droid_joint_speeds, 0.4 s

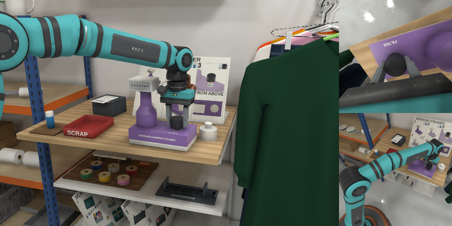R joints 5 16 88 0 76 -23, 807 -66 82, -1 0 -100, -30 95 0, 49. Camera 30 -729 443, 71 64 -30, 67 -74 -1

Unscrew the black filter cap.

[0.00, 0.00, 0.00, 0.02, -0.01, -1.52, 0.64]
